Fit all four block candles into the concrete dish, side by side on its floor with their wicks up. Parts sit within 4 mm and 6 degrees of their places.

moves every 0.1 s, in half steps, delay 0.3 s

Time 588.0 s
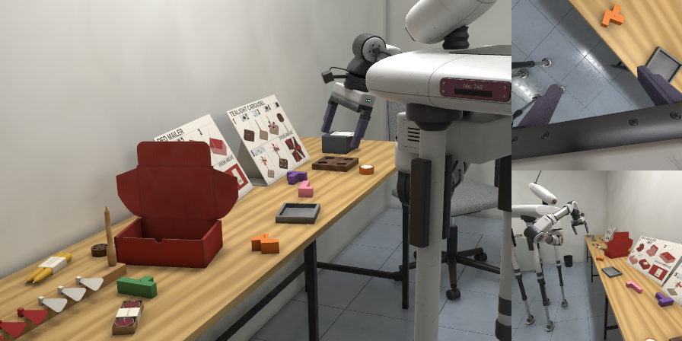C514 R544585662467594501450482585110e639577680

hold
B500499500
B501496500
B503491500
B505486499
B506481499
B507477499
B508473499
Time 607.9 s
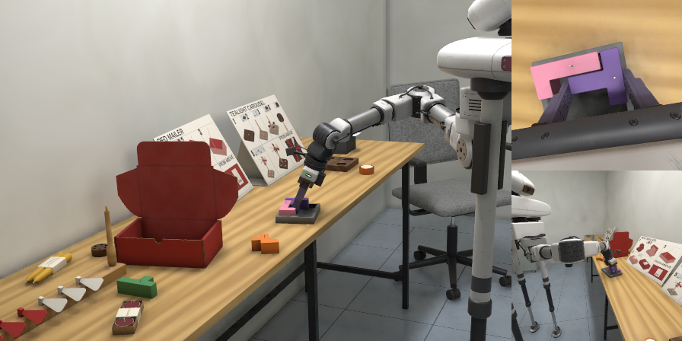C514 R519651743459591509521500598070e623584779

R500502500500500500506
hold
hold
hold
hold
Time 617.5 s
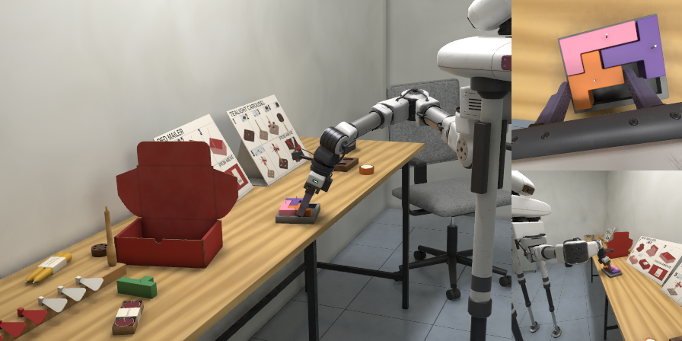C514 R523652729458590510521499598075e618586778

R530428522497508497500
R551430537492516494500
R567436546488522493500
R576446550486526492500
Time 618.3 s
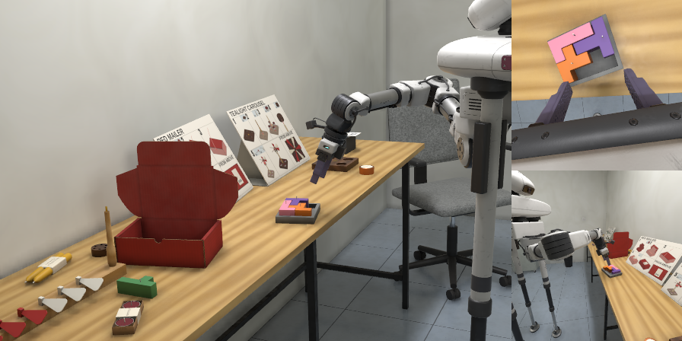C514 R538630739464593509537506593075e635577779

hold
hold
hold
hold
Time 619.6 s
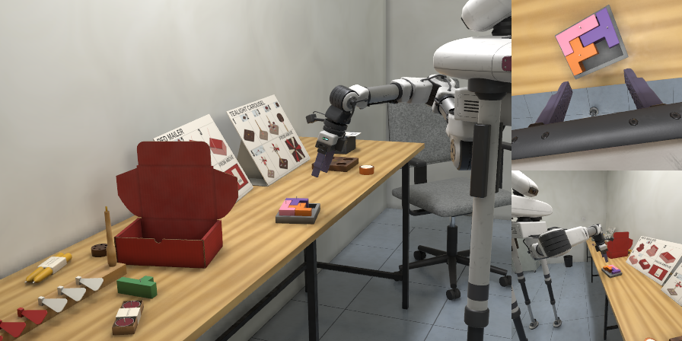C514 R535625731467594505539508592075e632575772

B497540579
B497541582
B497542584
B496542584
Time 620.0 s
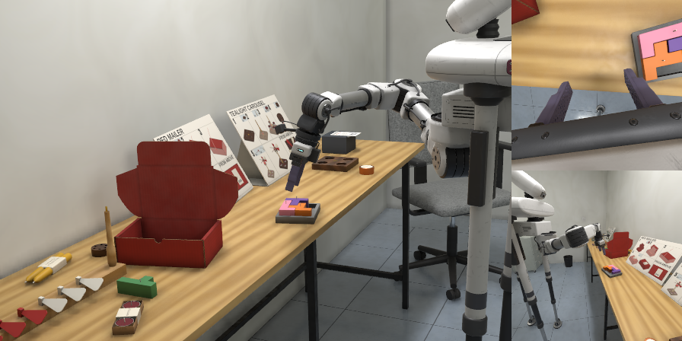C514 R509625688467594499519508598075e592575746

B496542584
B497541581
B497539577
B498536571
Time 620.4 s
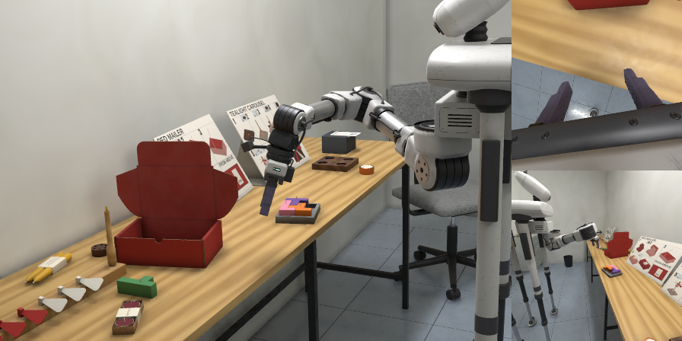C514 R493625643468594492499508600075e566575720

B498533565
B498529557
B499524548
B499518538
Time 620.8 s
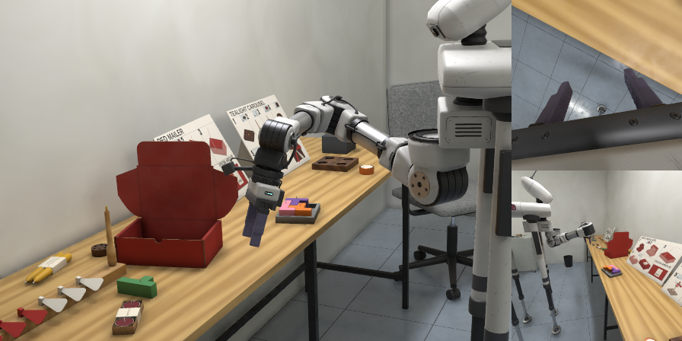C514 R487625591471594485477508597075e542575683

B500513527
B500508516
hold
hold
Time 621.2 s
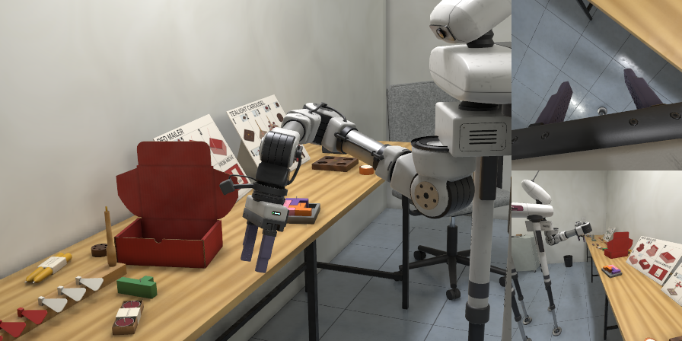C514 R489625556473594481463508593075e529575653

hold
hold
hold
R479500519501504498493
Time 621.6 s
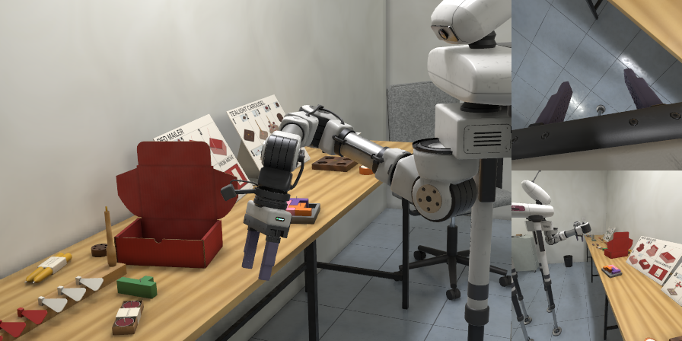C514 R490625552473594481461508592075e528575651

R455500539502510496500
R428502561502518494500
R417504571502524494500
R407506580504532495500
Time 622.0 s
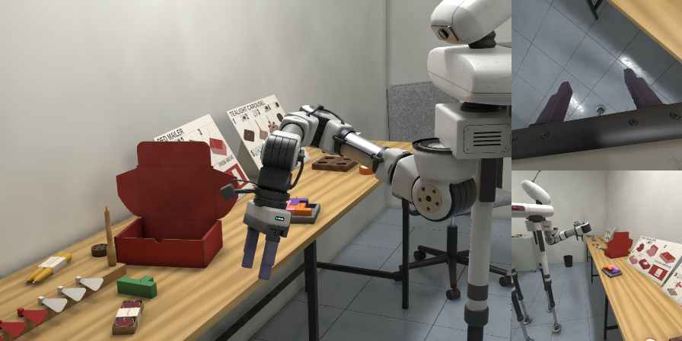C514 R489625553474595481462508592075e529575651

R405506583503536497500
R404508583503538499500
R404510581500538500500
R405514579502540496500
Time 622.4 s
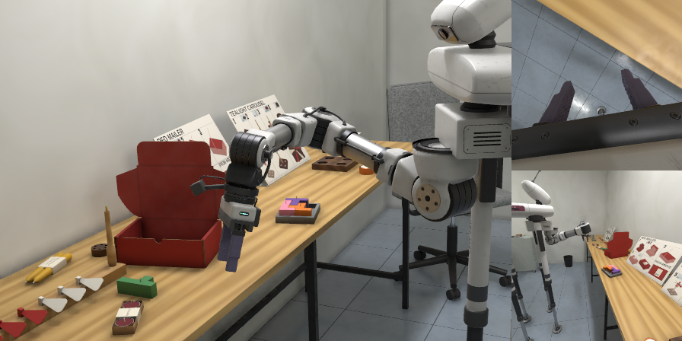C514 R473626566475596486477508597068e531577654

R409516576499540491500
R411518575499538487500
R411522575499536482500
R414522574499532476500
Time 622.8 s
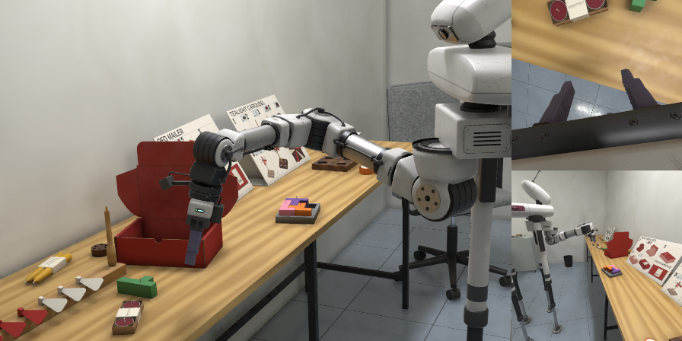C514 R454628583474596494504507600068e530578654

R418522569500528474500
R428520561503522477500
R443522547503516484500
R464528528502510490500
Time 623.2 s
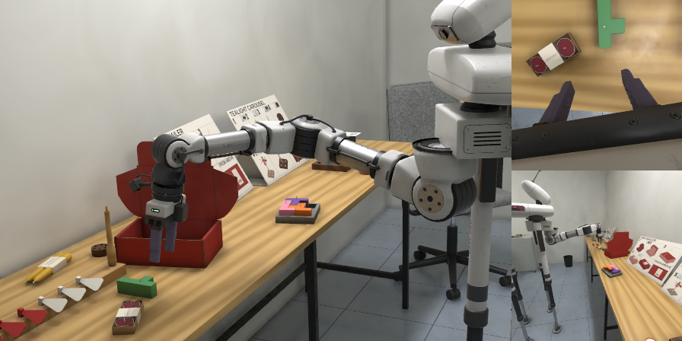C514 R437632598486599498529506595068e522581646

R481534514502506494500
R494524504
hold
hold
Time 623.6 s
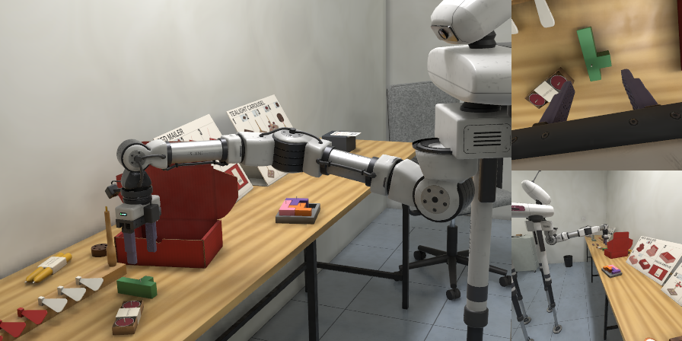C514 R425637608499600499542501591068e512587632

hold
R500524500
R502548501
R502562501
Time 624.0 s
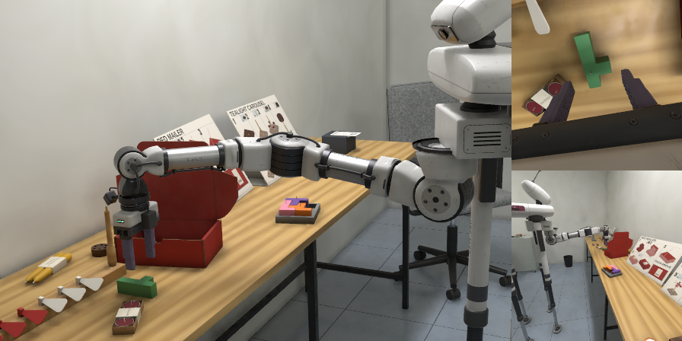C514 R425639609500600500542500591068e512587632

R500554500499500502474
R500534500
R500516500
hold
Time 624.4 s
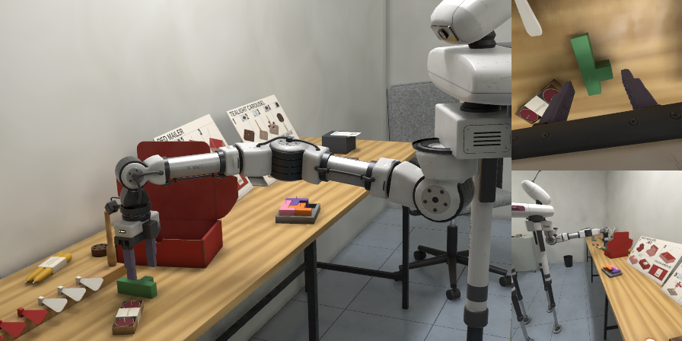C514 R425647609500600500542500591068e512591634

hold
R500500500500500500493
hold
hold
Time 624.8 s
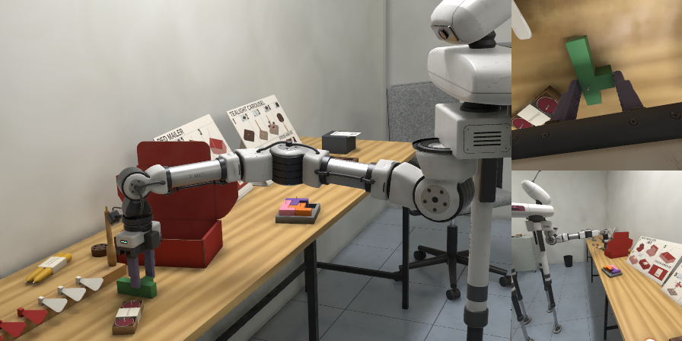C514 R425651609499600500542500591046e512593635

R500500500500500500504
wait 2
R504472502
R509444508
R531420524500496500500
R555418543501490498500
R575420558500480500500
R585428565500474500500
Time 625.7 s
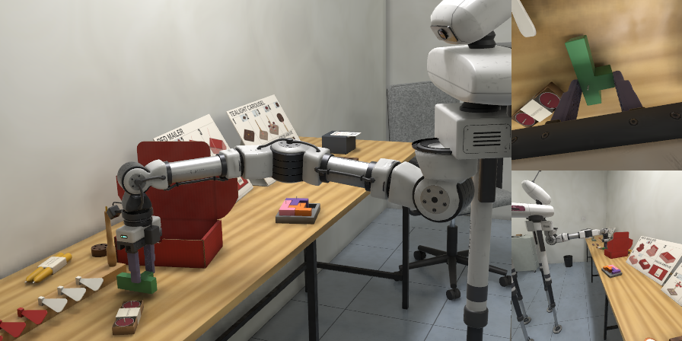C514 R426644610499600500542500591046e514588637

R592436565498470499500
R593442566499468497500e583476575
R596446565499466497500
R593450566501464498500
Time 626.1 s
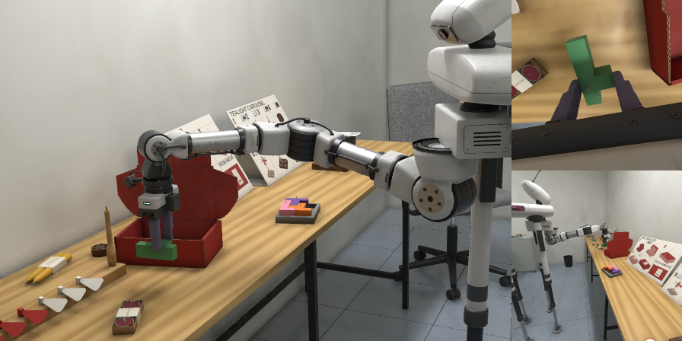C514 R438631619498600501531500595046e524581649

R593456566500462500500
R593462568498460499500
R592468570498460499500
R590472574499458497500
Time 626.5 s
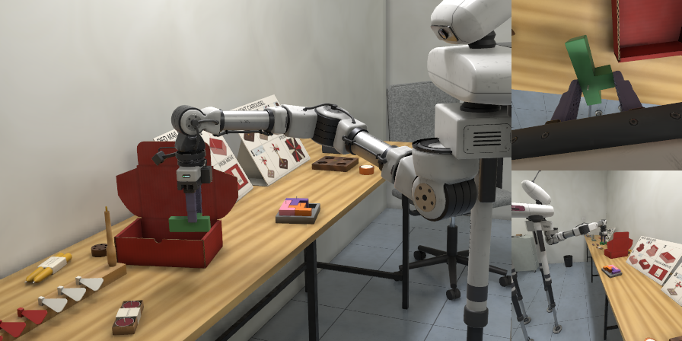C514 R457620632499600501509500600046e541576663

R586478578501458498500
R583484581500458500500
R579490586500458500500e592502524
R574498591500456500500e589496516
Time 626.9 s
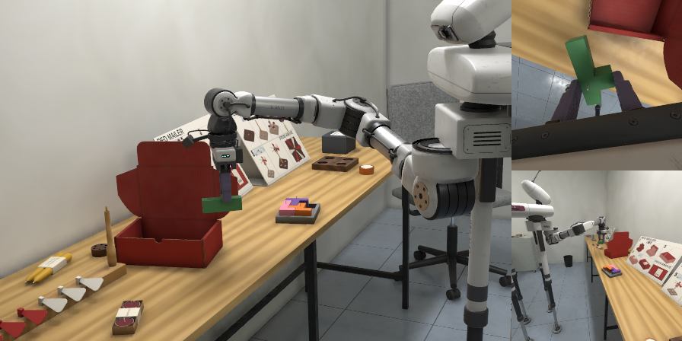C514 R475614646499600500481500598046e560575673

R568504595500456500500e575502513
R560514598500458500500e570504508
R553520601500458500500e561500504
R549526604500458500500e550508504
